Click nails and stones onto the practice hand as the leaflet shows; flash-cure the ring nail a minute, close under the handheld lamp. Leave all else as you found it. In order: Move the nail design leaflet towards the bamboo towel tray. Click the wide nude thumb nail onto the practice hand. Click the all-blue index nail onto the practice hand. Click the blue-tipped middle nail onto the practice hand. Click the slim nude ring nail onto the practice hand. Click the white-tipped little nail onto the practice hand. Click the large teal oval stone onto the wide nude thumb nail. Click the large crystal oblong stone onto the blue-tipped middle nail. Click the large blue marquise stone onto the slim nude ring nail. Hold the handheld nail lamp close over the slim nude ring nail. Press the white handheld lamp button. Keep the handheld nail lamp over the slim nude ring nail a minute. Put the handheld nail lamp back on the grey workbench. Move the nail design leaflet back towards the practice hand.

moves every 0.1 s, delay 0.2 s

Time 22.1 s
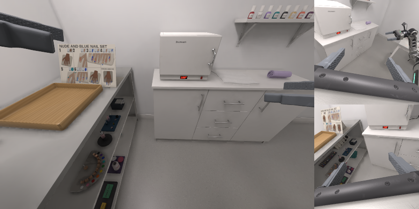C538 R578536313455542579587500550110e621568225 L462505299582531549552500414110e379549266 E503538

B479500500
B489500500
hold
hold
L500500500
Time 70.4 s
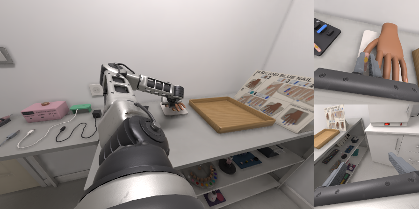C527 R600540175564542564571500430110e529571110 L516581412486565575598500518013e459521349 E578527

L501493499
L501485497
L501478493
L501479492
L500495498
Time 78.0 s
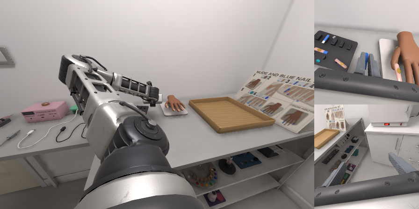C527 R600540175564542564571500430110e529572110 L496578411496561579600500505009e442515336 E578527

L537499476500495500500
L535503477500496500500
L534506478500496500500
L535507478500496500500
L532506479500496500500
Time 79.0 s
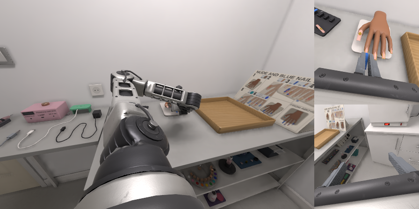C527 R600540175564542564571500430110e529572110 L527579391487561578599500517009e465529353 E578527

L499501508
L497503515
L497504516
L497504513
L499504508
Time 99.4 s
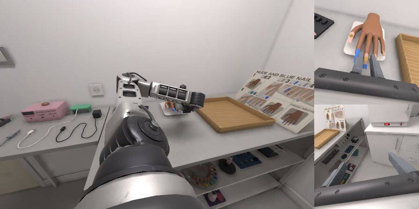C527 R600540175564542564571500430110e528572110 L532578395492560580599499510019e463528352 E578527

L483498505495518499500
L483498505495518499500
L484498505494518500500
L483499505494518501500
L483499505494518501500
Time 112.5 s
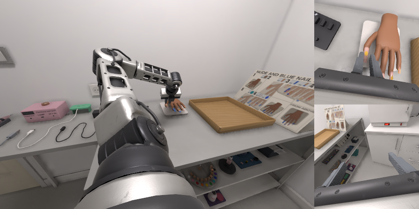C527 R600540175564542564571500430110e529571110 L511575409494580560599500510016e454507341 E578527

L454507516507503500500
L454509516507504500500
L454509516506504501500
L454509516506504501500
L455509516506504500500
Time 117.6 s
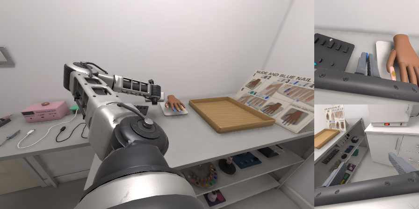C527 R600540175564542564571500430110e529572110 L500576415496560580600500505007e443521339 E578527

L539502487500497500500
L539503487500497500500
L538503488500497500500
L539503487500497500500
L539504487500497500500
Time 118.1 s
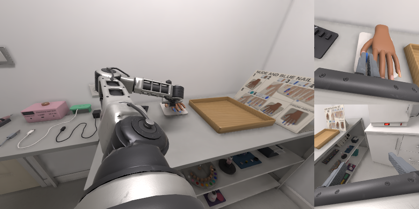C527 R600540175564542564571500430110e529572110 L522576407492560580599500510007e459528351 E578527

L539504487501497500500
L539503487501498500500
L536503488500498500500
L522502493
hold
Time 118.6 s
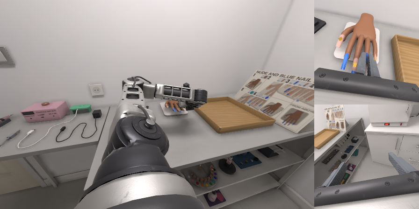C527 R600540175564542564571500430110e529572110 L543578400488560579599500515006e480538357 E578527

L500499500
hold
L500500501
L499502508
L497503515
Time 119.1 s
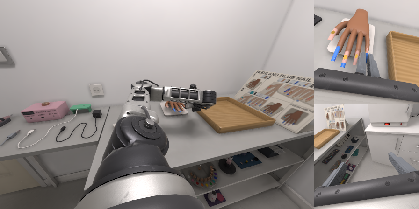C527 R600540175564542564571500430110e529572110 L547578399487560579599500516006e482539358 E578527

L497504516
L498504514
L499504508
L500505502
L500507499499500499500
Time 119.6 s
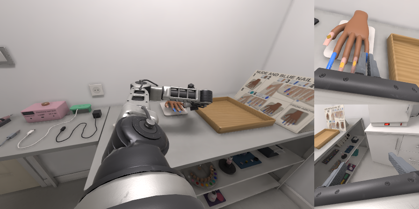C527 R600540175564542564571500430110e529572110 L546580406487560579599500516006e481539358 E578527

L500509499498500500500
L500512498
L500515498497500501500
L500519497495501501500
L500522496494501501500
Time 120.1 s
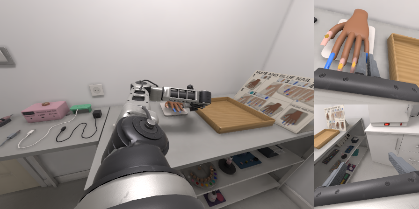C527 R600540175564542564571500430110e529572111 L546581406487560579599499517006e482540358 E578527

hold
hold
L500518497495501502500
L500514498496501502500
L500510498
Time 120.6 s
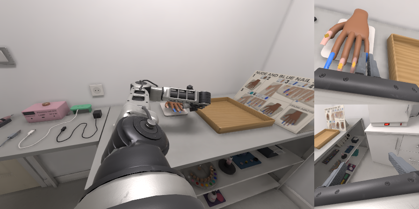C527 R600540175564542565571500430110e529572111 L546581407488560579599498517006e482539358 E578527

L500506499497500501500
L500502500498500501500
L500498500499500501500
hold
hold
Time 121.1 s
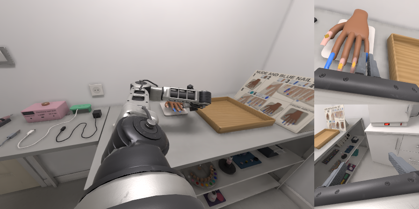C527 R600540175564542564571500430110e529572110 L546581406487560579599499516006e481539358 E578527

hold
L500498500501500500512
hold
hold
hold
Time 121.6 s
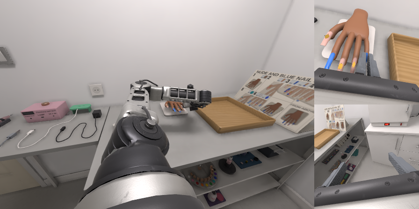C527 R600540175564542564571500430110e529571110 L546581406487560579599500516018e481539358 E578527

L500497499
L500491497
L491489498499496499500
L476493500497489499500
L464497501495485499500
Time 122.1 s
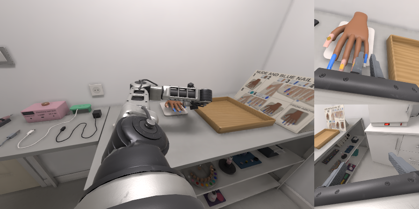C527 R600540175564542564571500430110e529572110 L544577405486560579598499518018e480539357 E578527

L460497502495483498500
L460497502495482498500
L460497502495482498500
L460497501495483498500
L460497501496483498500e482494495
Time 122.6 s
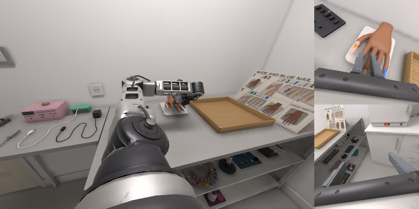C527 R600540175564542564571500430110e529572110 L524576406465568565588499548018e472534356 E578527

L461498502496483497500e484497495
L462500502496483497500
L461502501496483497500
L461505501496483496500
L461508501497483496500
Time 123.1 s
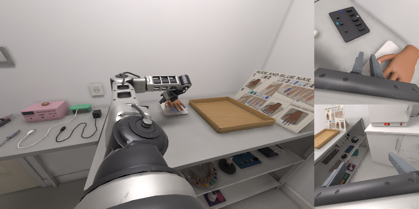C527 R600540175564542564571500430110e529572110 L502575407451574546568499573018e463531353 E578527

L461509501497483496500
L462509501497483496500
L462509501498483496500
L462509500498483496500e487500493
L462509500498483495500e487502493
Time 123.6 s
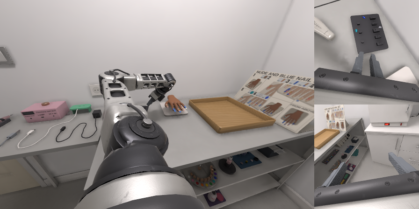C527 R600540175564542564571500430110e529572110 L481580407446580525541499591018e455528349 E578527

L462510501499483495500
L462510501499483495500
L465511501499483495500
L469515500499484495500
L478514500499488496500
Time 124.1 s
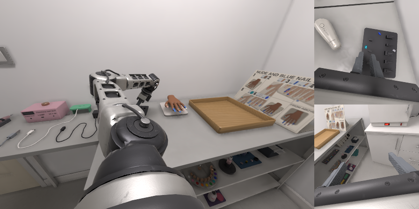C527 R600540175564542564571500430110e529572110 L461585408449586505510500600018e449528345 E578527

L490507500500494498500
L498501500
hold
hold
L500505501500506501500
L499510502500511501500
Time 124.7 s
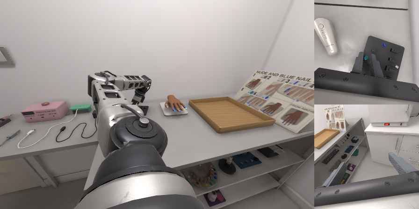C527 R600540175564542564571500430110e529572110 L455589408452588499498500600018e448529345 E578527

L499511502500511500500e495504498
L499510502500508500500
L500509501
L500507500
hold
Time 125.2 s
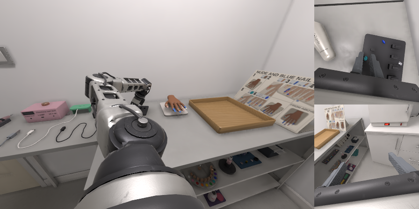C527 R600540175564542564571500430110e529572110 L454594408452587507513500599018e447530343 E578527

hold
hold
L500500500500500500482
hold
hold
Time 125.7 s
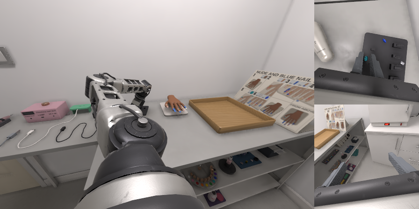C527 R600540175564542564571500430110e529572110 L454595408452587507513500599010e447530344 E578527

hold
hold
hold
hold
L500500500500500500518
hold
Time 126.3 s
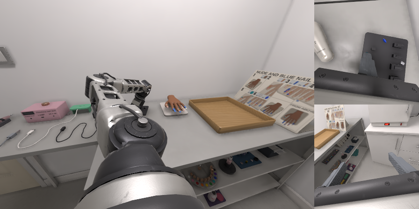C527 R600540175564542564571500430110e529572110 L454595408452587507513500599000e447530344 E578527

hold
hold
L500499500
L500494500
L500489499
L500486498
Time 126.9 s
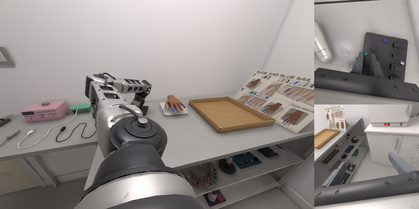C527 R600540175564542564571500430110e529572110 L454594408452587507513500599018e447529343 E578527

L500486498
L501492499
L500498500
hold
hold
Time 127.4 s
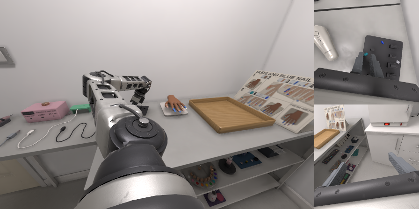C527 R600540175564542564571500430110e529572110 L454589408452587507513500599018e446528343 E578527

L500497500501507502500
L500495501502515505500
L499494501502518506500
L500494501502518506500e490496491
L500495501502518506500
L499497501502517506500
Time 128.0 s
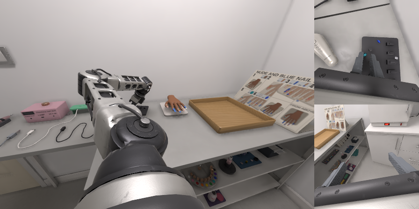C527 R600540175564542564571500430110e529572110 L454587408448583519534499594018e442525339 E578527

L498499501503517505500
L498501501503518505500
L497502500503518505500
L497503500504517504500
L497504500505517504500
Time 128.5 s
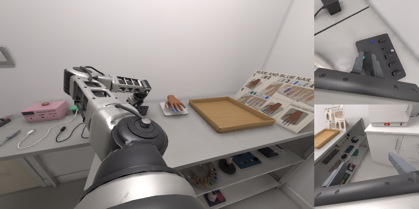C527 R600540175564542564571500430110e529572110 L454586409450576541563500577018e436521333 E578527

L497504500505518504500
L497504500505518504500e487498482
L497503500504516503500e488500483
L499502500502510502500
hold
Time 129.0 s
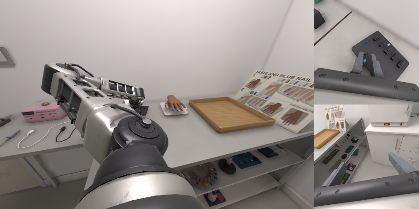C527 R600540175564542564571500430110e529572110 L452588409461568562585500553018e430519324 E578527

hold
hold
L500508501501500499500
L501516502
L501516502
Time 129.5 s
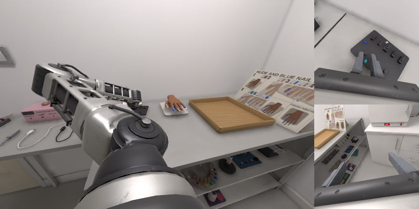C527 R600540175564542564571500430110e529571110 L452589409465567565588500548018e430520324 E578527

L501511501
L500505500
hold
L500500500
hold
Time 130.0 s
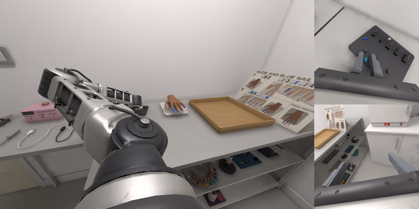C527 R600540175564542564571500430110e529571110 L452595409465567566588499548018e430522325 E578527

hold
hold
L500500500500500500482
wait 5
L500488500
L503477500
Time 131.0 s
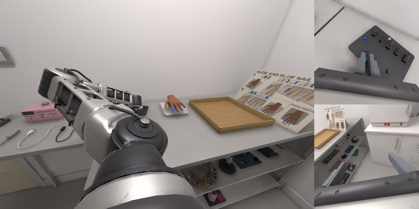C527 R600540175564542564571500430110e529571110 L452595409465567566588499548008e430522326 E578527

L517475499500503500500
L534479499500505500500
L546484498500507500500
L551487498500508500500
L552487498500508500500
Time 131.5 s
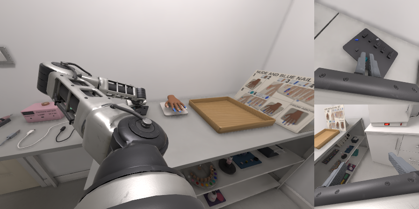C527 R600540175564542564571500430110e529571110 L465583409470567568591499541008e432518327 E578527

L553487498500508500500
L553487498500508500500e517508521
L553488498500508500500
L552490498500508500500
L551494498500507500500
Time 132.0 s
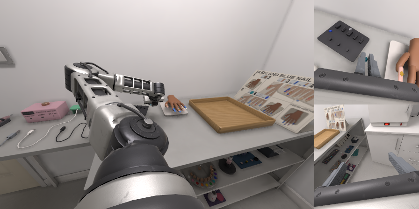C527 R600540175564542564571500430110e529572110 L494576408480567572596500527008e442521338 E578527

L548501498500507500500
L542508499501507500500
L525507499
L509502499
hold
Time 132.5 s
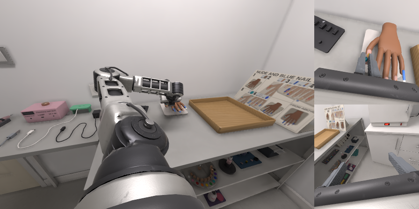C527 R600540175564542564571500430110e529572110 L516577407488566574599500516008e454525348 E578527

hold
L498503510
L496505518499500499500
L497506514
L499506505500500500500
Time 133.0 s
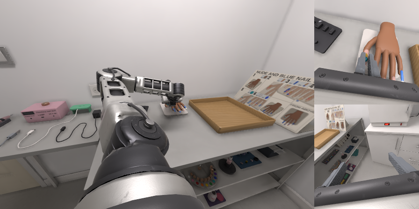C527 R600540175564542564571500430110e529572110 L516578411488567573599499516008e455526348 E578527

L501507500
L500508499499500500500
L500510498497500500500
L500513498
L500516498496500501500
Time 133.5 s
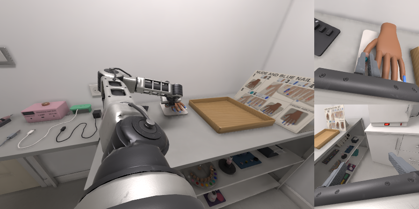C527 R600540175564542564571500430110e529572111 L516580412489567574599498516008e456526349 E578527

L500518497
L500519497495500501500
hold
L500516498
L500512498496501501500
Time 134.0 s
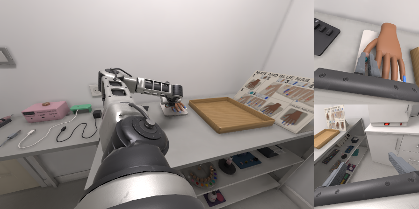C527 R600540175564542565571500430110e529572111 L516580413489566574599498517008e456526350 E578527

L500509499
L500505499498500501500
L500502500
L500499500499500500500e499503500
hold
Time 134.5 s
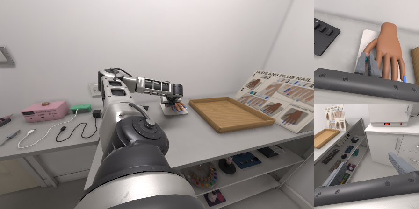C527 R600540175564542564571500430110e529572110 L516580412488567573599499517008e456526349 E578527

L500498500
hold
hold
L500502500
L500503499
L500503499
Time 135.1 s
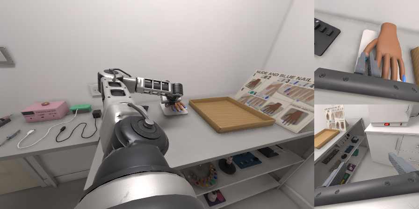C527 R600540175564542564571500430110e529571110 L516579412488567573599499517008e456527349 E578527

hold
hold
L500502500500500501500
L500500500500500501510
L500500500499500501506
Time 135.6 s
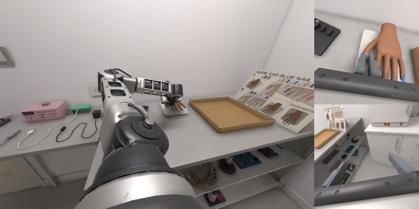C527 R600540175564542564571500430110e529572110 L516579412488566574599499517008e456527349 E578527

hold
hold
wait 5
L500499500500500500486
hold
hold
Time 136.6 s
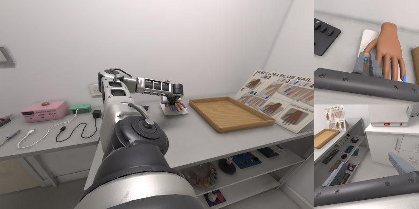C527 R600540175564542564571500430110e529572110 L516579412488567573599500517012e456527349 E578527

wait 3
L500504499
L500507499499500500500
L500509498498500500500
L500513498497500500500
L500515497496500500500
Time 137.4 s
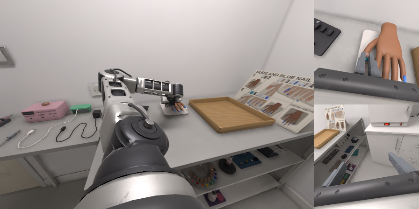C527 R600540175564542564571500430110e529572111 L516580412488567573599500517008e456527349 E578527

L500518497495501501500
L500519497
L500518497
L500515497495500501500
L500511498
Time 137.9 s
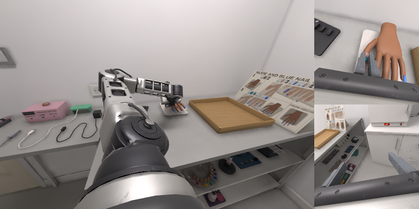C527 R600540175564542565571500430110e529572111 L516580412488566574599499516009e456527350 E578527

L500508498496500501500
L500504499498500500500
L500500499499500500500
L500497499500500500500
L500496499
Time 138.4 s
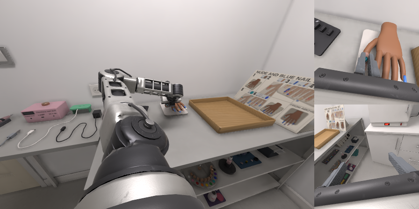C527 R600540175564542564571500430110e529572110 L516580412488567573599499516009e456526349 E578527

hold
hold
hold
hold
hold
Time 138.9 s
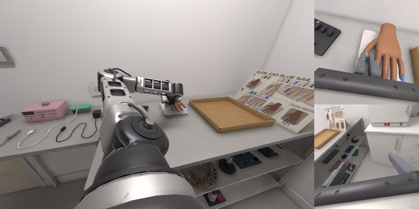C527 R600540175564542564571500430110e529572110 L516579411488567573599500516009e456526349 E578527

L500494498
L501488496
L501486491
L502489488
L502493491
hold
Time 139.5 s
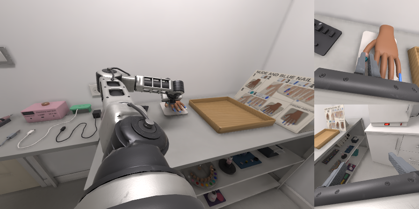C527 R600540175564542564571500430110e529572110 L516574409488567573599500516009e454525348 E578527

hold
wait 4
L500501500
hold
hold
hold
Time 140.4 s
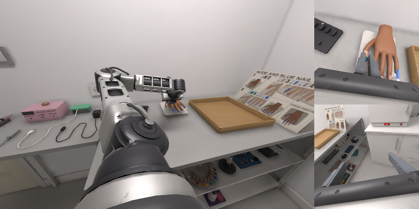C527 R600540175564542564571500430110e529572110 L516573407488567573599500516009e454525348 E578527

L499508508
L498515515500500501500
L499515512
L500510504
L500507500
